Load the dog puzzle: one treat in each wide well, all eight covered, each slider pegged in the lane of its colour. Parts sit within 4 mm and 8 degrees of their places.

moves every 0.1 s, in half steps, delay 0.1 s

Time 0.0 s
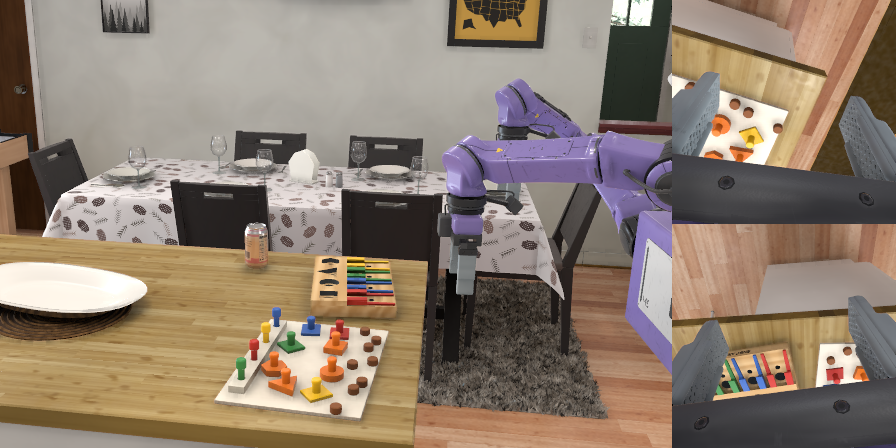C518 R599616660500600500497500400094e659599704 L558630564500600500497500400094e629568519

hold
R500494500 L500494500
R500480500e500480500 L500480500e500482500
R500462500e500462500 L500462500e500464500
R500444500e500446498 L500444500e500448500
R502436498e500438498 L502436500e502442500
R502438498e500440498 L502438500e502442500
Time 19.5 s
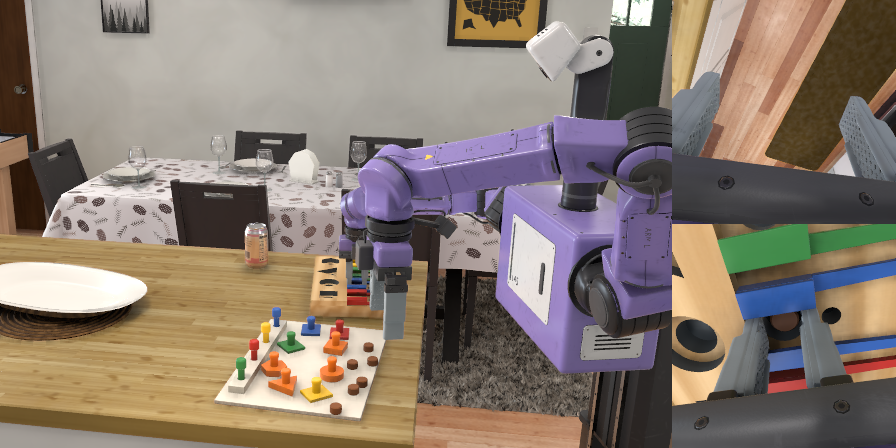C518 R516686701500600500600500499028e600629704 L520623504500600500513500401094e598552477

R502450466
R505456428
R508468392
R511482364
R511490352500500498503
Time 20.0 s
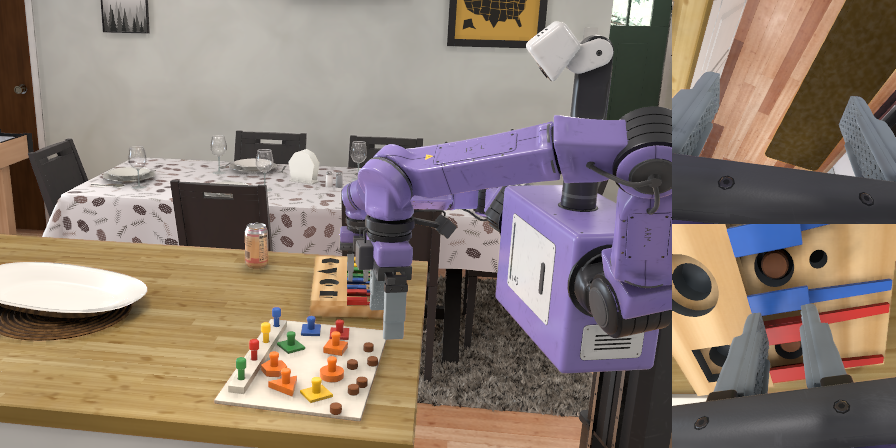C518 R517679687500600501600500499028e599627704 L520623503500600500513500401094e598552477

R510496345
R510498343498500500503
R510500343
R512500344498500500504
R513502342
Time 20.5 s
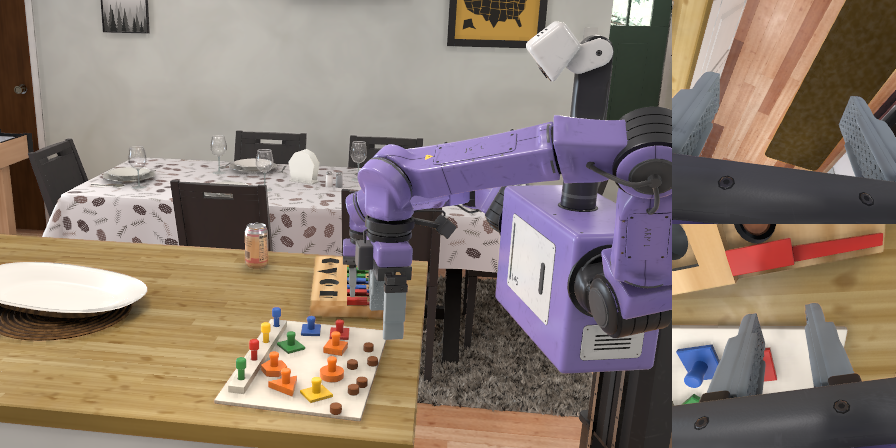C518 R518678661500600501600500499038e591622705 L520623504500600500513500401094e598552477

R513504342498500500503
R512510346
R510516355498500500505
R509526386
R507530418
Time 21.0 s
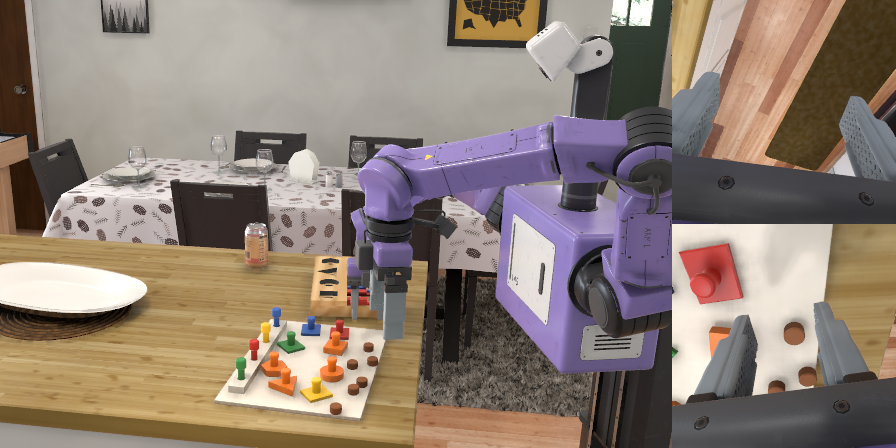C518 R520679631500600501600500499046e570611700 L520623503500600500513500401094e598552477

R504526454
hold
hold
hold
hold
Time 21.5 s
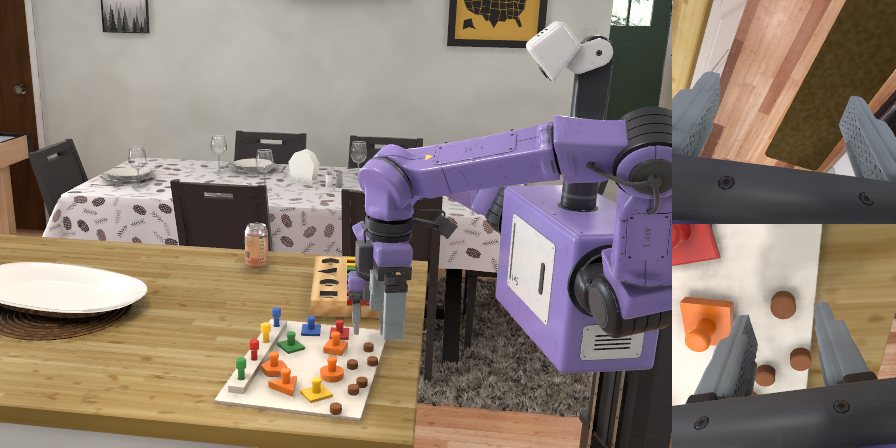C518 R521683624500600500600500499046e560608695 L520623504500600500513500401094e598552477

hold
R498516500500500500487
R498534500500500500484
R500546500
R500546500
R500532500
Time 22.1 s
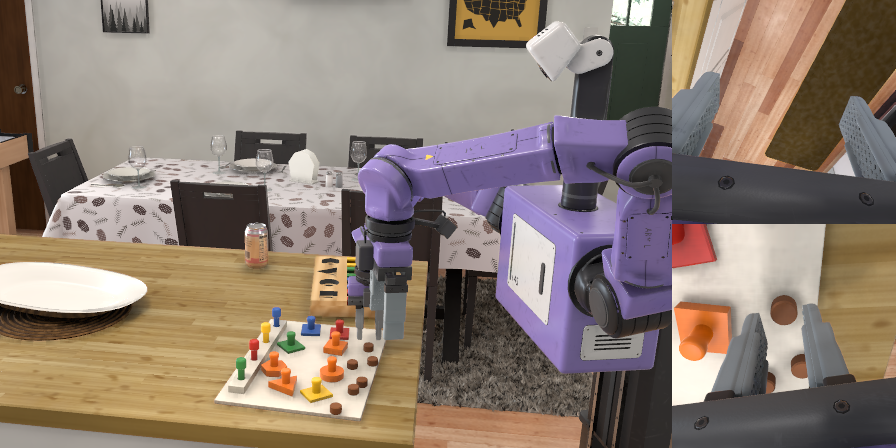C518 R521688623500600500600500499030e558609694 L520623503500600500513500401094e598552477

R500518500
hold
R502502500500500500470
hold
hold
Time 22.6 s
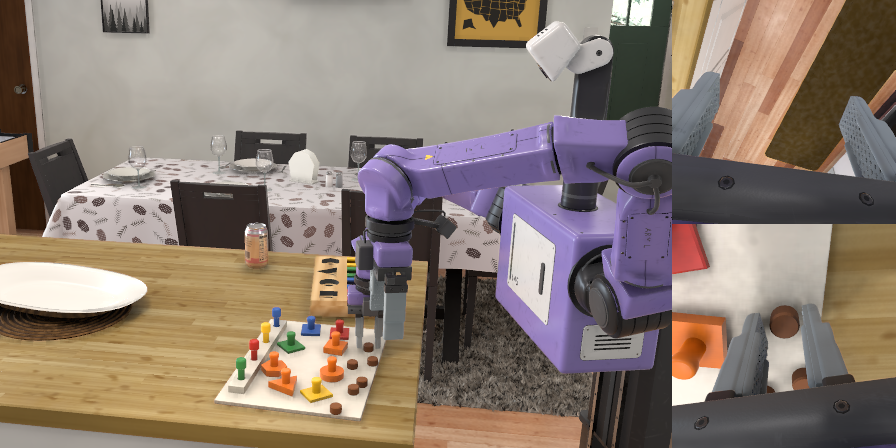C518 R521691623500600500600500499022e558609694 L520623503500600500513500401094e598552477

R500500500
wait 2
R500484500
R499466504
R498440522
R498424546
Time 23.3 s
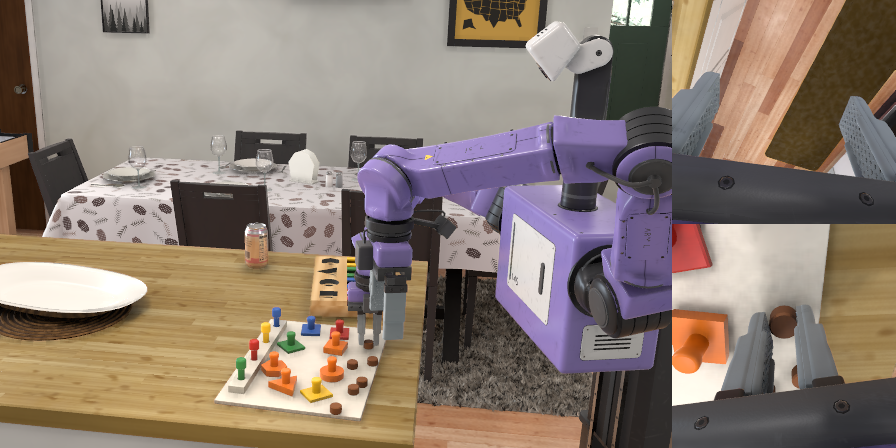C518 R521688624500600500600500499021e558609694 L520623503500600500513500401094e598552477

R497428581
R496444611
R496466631
R496484642
R496494646
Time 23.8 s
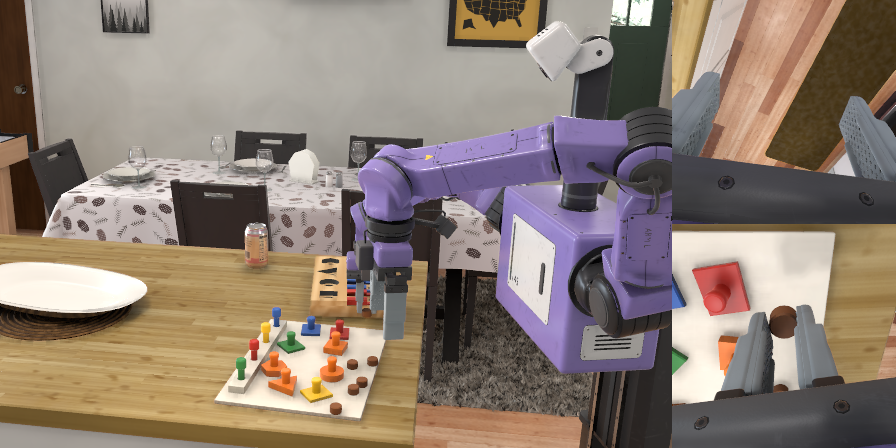C518 R520677641500600500600500499021e575613702 L520623503500600500513500401094e598552477

R495500648
R495500648
R495502648e575536502
R495502650e561526499
R495502650e547522497
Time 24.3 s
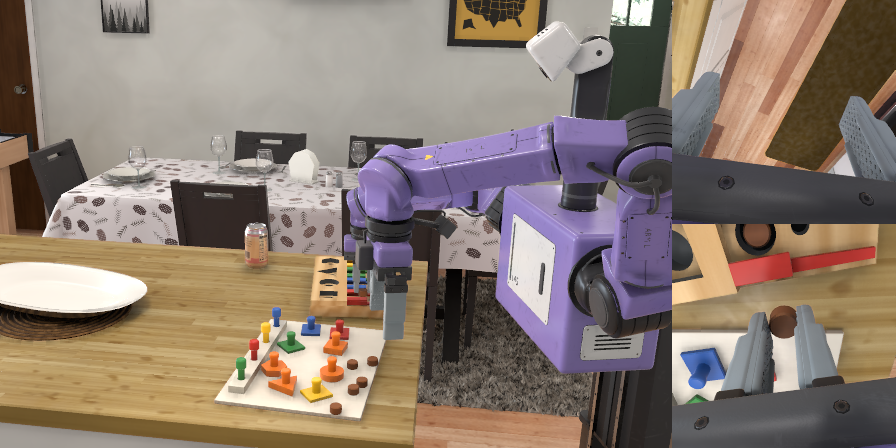C518 R519676672500600499600500499021e596626705 L520623503500600500513500401094e598552477

R495500650502502500500e533520496
R495500650e523516496
R495502648e515514497
R495502648e507512497
R494504643
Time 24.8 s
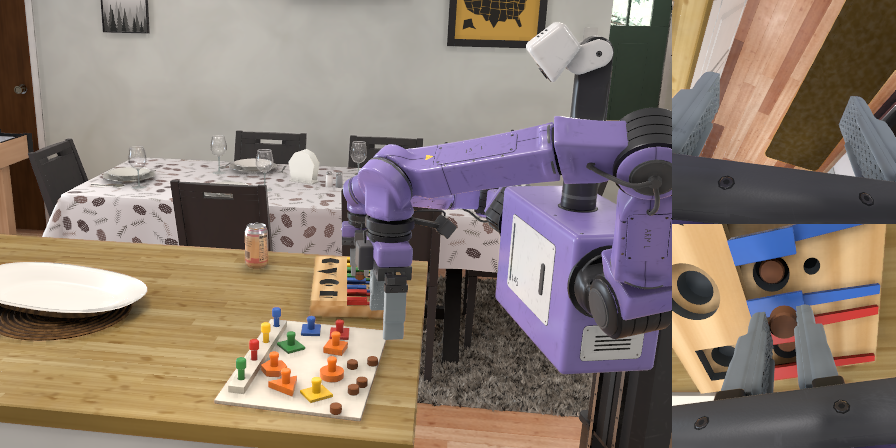C518 R518676698500600499600500498021e601628704 L520623503500600500513500401094e598553477

R496508633
R496514609
R497516581
R497514548
hold
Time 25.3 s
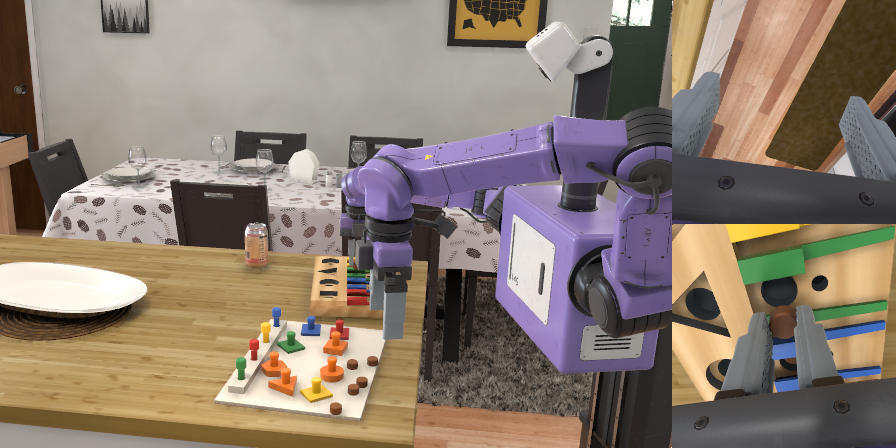C518 R517679720500600500600500498021e599629704 L520623504500600500513500401094e598552477

hold
hold
hold
R500510500500500500507
R500520500
R500532500
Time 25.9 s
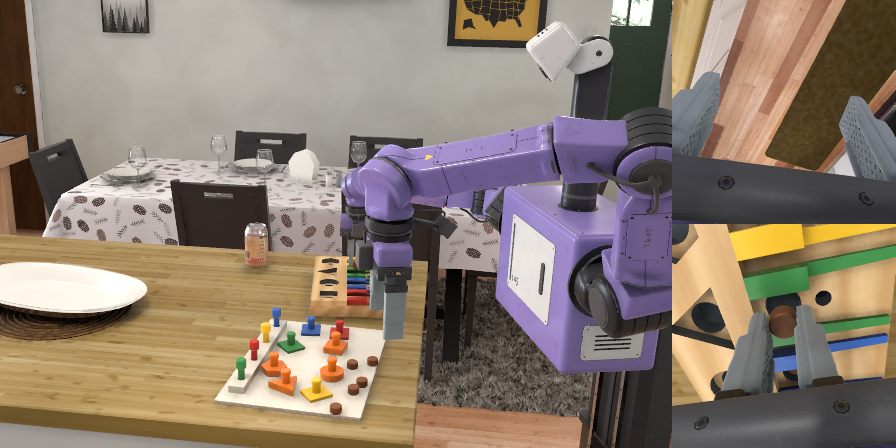C518 R516679721500600500600500498022e599629704 L520623503500600500513500401094e598552477

R500538500
R500538500
R500534500
R500524500
hold
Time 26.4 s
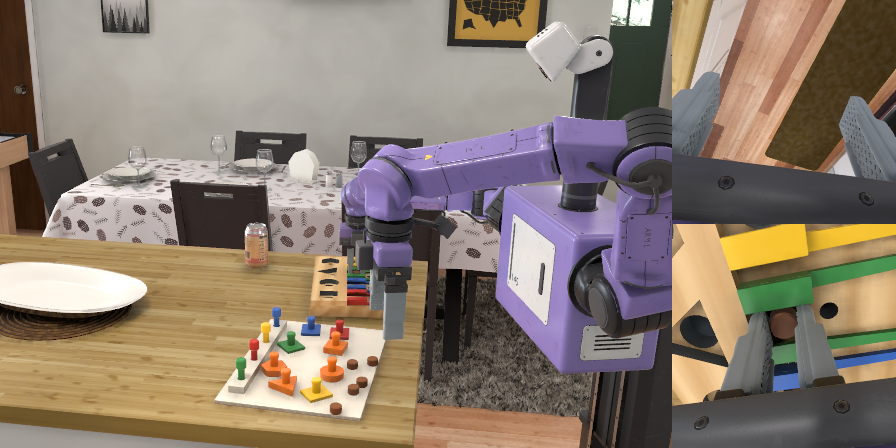C518 R516686721500600500600500498022e599629704 L520623504500600500513500401094e598552477

hold
hold
hold
R500500500500500500510
R500498500500500500506
hold
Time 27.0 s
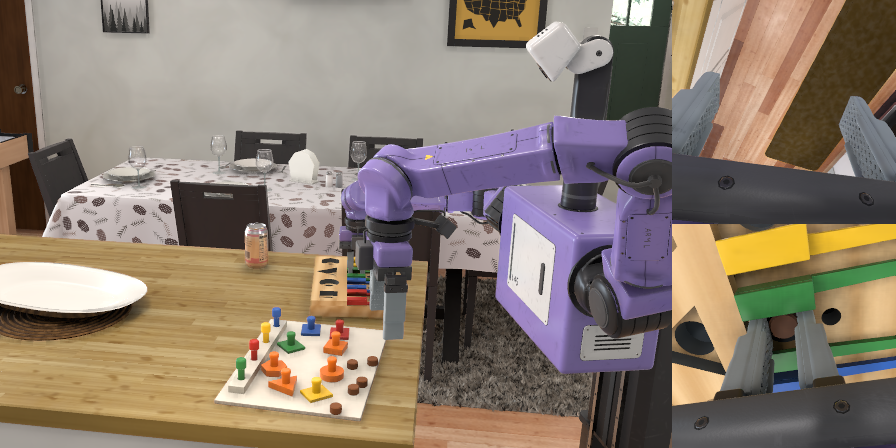C518 R516688722500600500600500498023e599629704 L520623503500600500513500401094e598552477

hold
R500500500
hold
hold
R500484500
R500468498
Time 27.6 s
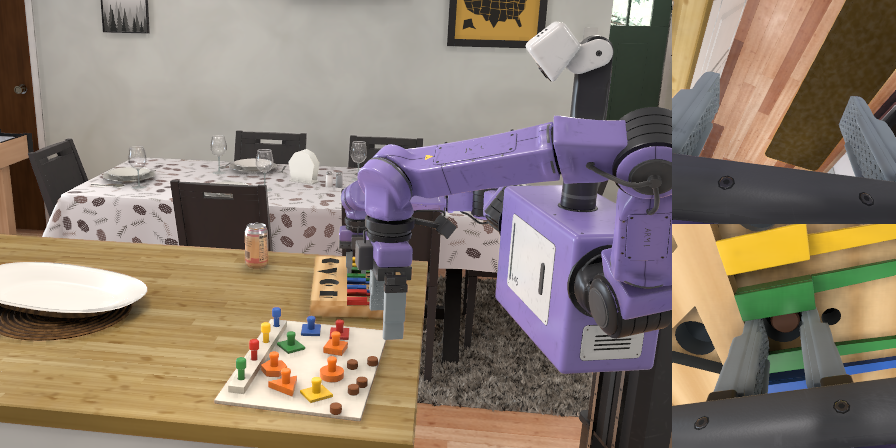C518 R516688722500600500600500498028e599629704 L520623503500600500513500401094e598552477

R501454486
R502450466
R503456427500498500500
R506468391
R507482365e508500499
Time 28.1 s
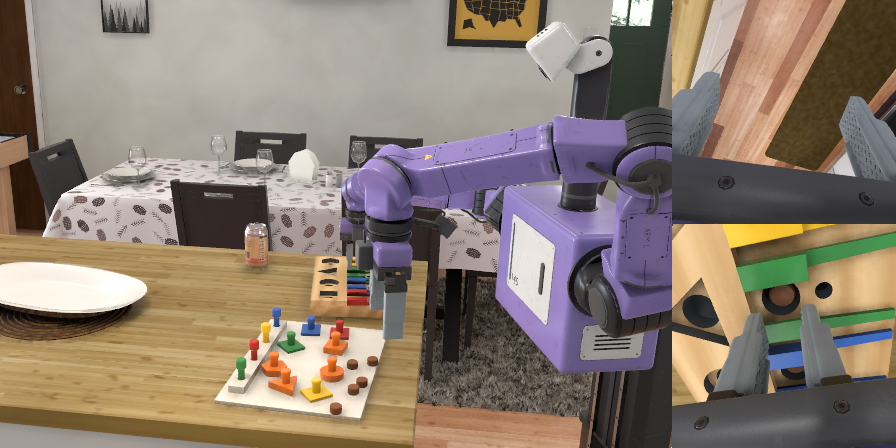C518 R517680717500600500600500498028e600629704 L520623504500600500513500401094e598552477

R509490351498498498503e502498500
R508496345498496498500e494498501
R510500343498496498504e483488503
R511500341498496500500
R511500341498496500500
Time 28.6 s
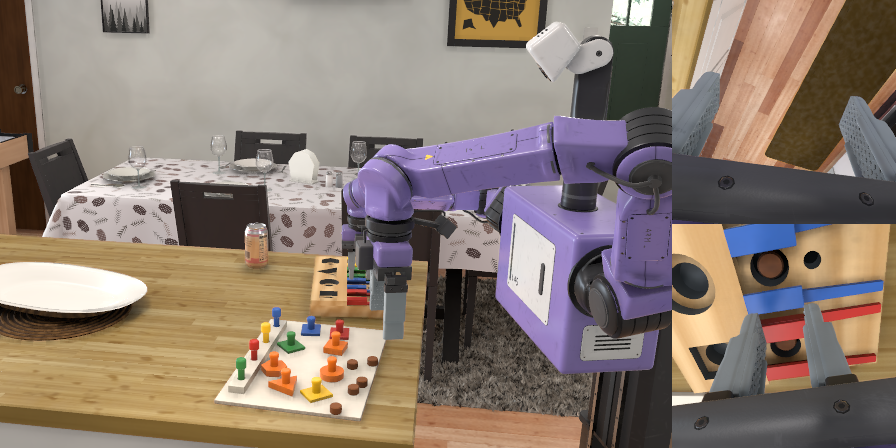C518 R518678687500600501600500501032e599628704 L520623504500600500513500401094e598552477

R509500341
R509500341498496500505
R509500341498496500500
R509500341
R511502341498496500500
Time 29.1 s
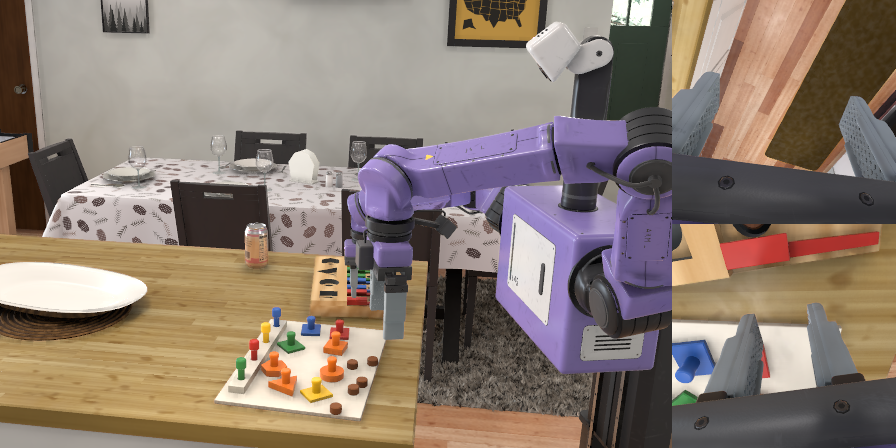C518 R519678660500600501600500503037e590622705 L520623503500600500513500401094e598552477

R511502339498496500504
R511502341
R511504341498496500500
R510508345
R509516353498496500505
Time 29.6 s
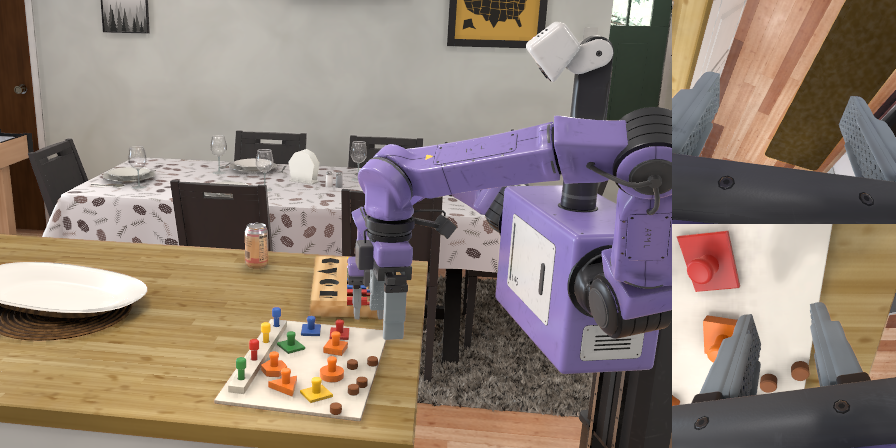C518 R521678626500600501600500505041e560606695 L520623504500600500513500401094e598552477

R507524383
R505530416
R503524452e460500464
R502516478
hold
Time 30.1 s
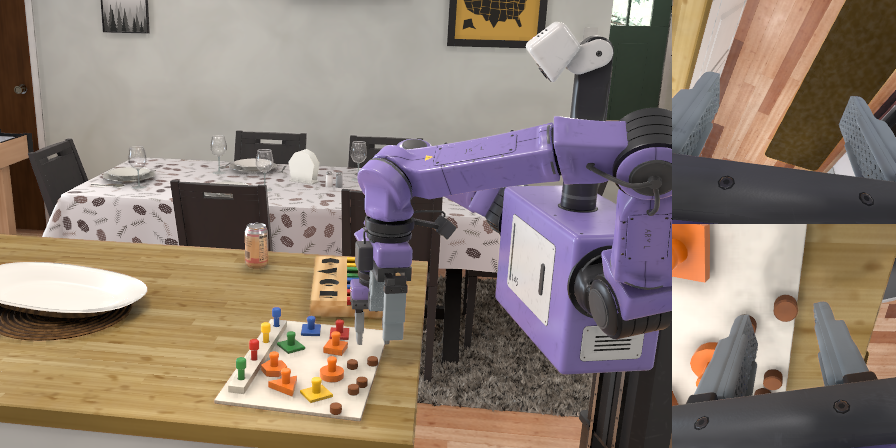C518 R522682607501600501600499507046e546601683 L520623503500600500513500401094e598552477

hold
hold
hold
R500516498500500500488
R500534500500500500484
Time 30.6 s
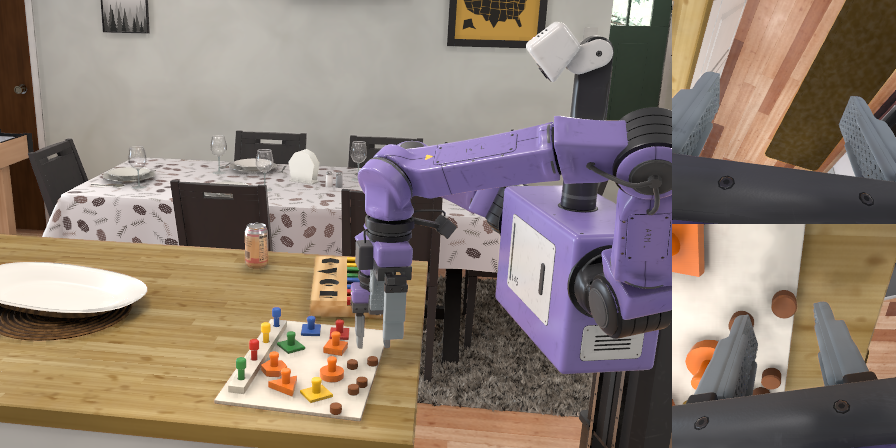C518 R522683607500600500600500507046e546602683 L520623503500600500513500401094e598552477

R500546500
R500548500
R500534500
hold
hold
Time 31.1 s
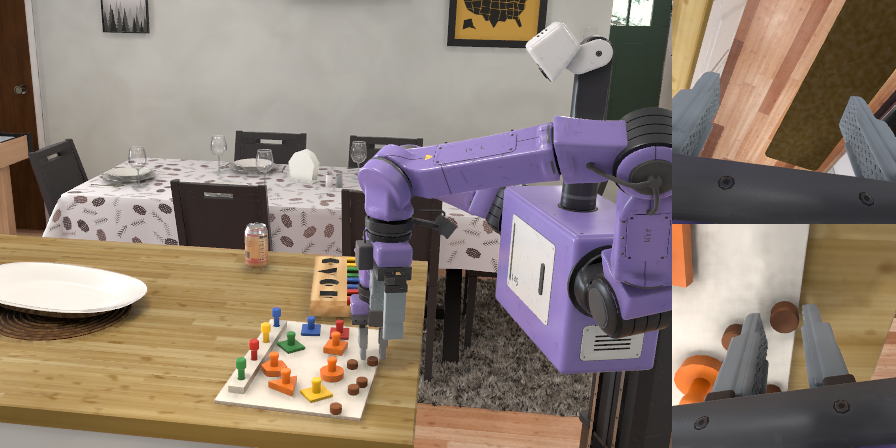C518 R522690607500600500600500507030e544604682 L520623503500600500513500401094e598552477

R500502500500500500470
hold
hold
hold
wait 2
R500482500
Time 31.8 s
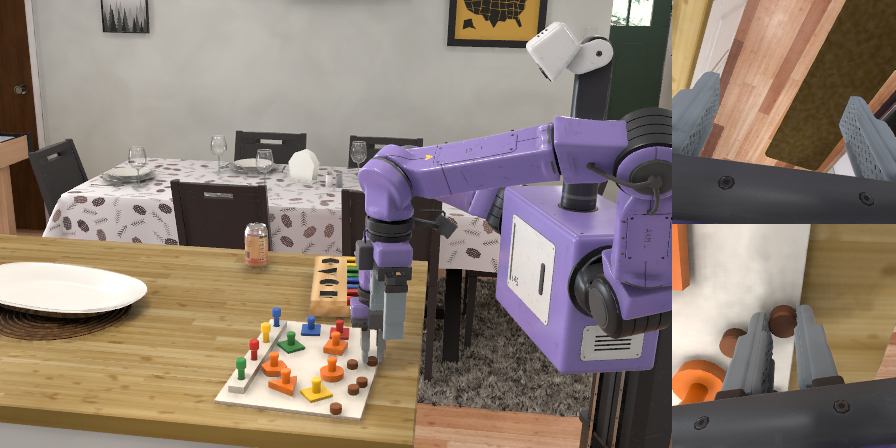C518 R522691607500600500600500507021e544604682 L520623503500600500513500401094e598552477

R501462506
R499434530e540488536
R499420563
R496428599
R495448629500502500500
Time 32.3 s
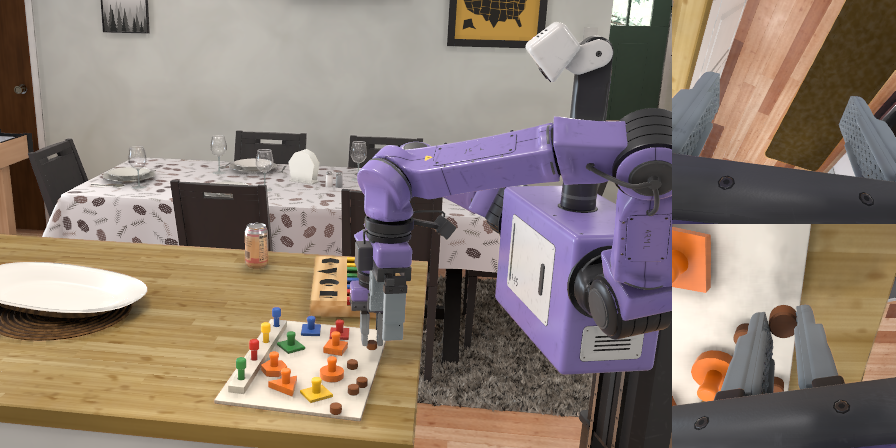C518 R522680614500600500600500507021e553603689 L520623503500600500513500401094e598552477

R495472648
R496488656
R495496658502502500500
R495500660502502500500
R495502662502504498500
